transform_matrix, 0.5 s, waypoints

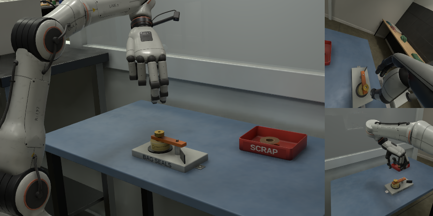R 519 -5 199, 1 0 -100, -59 -81 0, 56, tips 21 28 177, 34 105 178, 9 105 178, -14 57 94, -30 55 84. Base. Camera -379 -959 569, 66 69 -30, 71 -70 -5
matrix: 0.807 -0.590 0.006 0.519 -0.590 -0.807 -0.002 -0.005 0.006 -0.002 -1.000 0.199; gripper: 0.056; thumb: 0.021 0.028 0.177; index: 0.034 0.105 0.178; middle: 0.009 0.105 0.178; ring: -0.014 0.057 0.094; little: -0.030 0.055 0.084
base: 0.000 0.000 0.000

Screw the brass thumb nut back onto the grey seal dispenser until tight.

done
